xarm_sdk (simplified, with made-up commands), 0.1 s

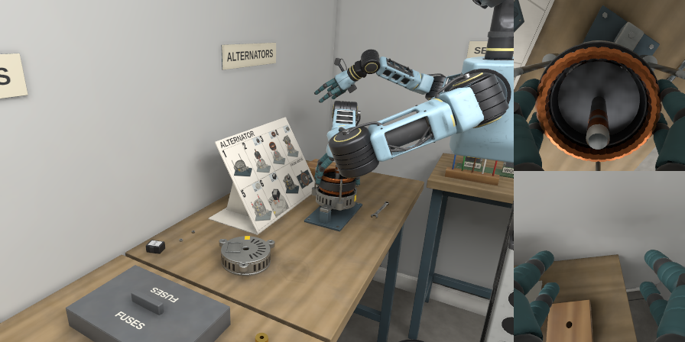R 631 -305 330, 78 -9 -61, -11 -99 0, 87, tips 19 -52 131, 19 52 131, -19 52 131, -19 -52 131. L 429 64 127, 8 -12 -99, -86 -50 -1, 107, tips 19 61 131, 19 -63 131, -19 -63 131, -19 61 131. Base. Camera 38 1171 565, 50 -80 -34, -85 -53 0
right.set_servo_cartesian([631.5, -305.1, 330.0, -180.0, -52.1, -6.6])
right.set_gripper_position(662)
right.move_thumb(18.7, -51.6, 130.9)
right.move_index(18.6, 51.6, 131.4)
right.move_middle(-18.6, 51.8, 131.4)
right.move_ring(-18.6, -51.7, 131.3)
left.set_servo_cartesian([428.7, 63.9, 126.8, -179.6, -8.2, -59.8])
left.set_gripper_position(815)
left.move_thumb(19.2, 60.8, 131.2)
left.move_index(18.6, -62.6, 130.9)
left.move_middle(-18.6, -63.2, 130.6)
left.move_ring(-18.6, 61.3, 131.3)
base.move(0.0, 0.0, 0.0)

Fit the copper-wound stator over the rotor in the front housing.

right.set_servo_cartesian([631.0, -305.3, 330.3, -180.0, -52.2, -6.5])
right.set_gripper_position(659)
right.move_thumb(18.7, -51.8, 130.9)
right.move_index(18.6, 52.1, 131.4)
right.move_middle(-18.6, 51.7, 131.4)
right.move_ring(-18.6, -52.5, 131.1)
left.set_servo_cartesian([428.0, 63.9, 123.3, -179.6, -8.3, -59.7])
left.set_gripper_position(704)
left.move_thumb(18.0, 15.8, 131.2)
left.move_index(20.6, 4.4, 123.0)
left.move_middle(-16.6, 5.8, 122.6)
left.move_ring(-16.6, -2.7, 124.3)
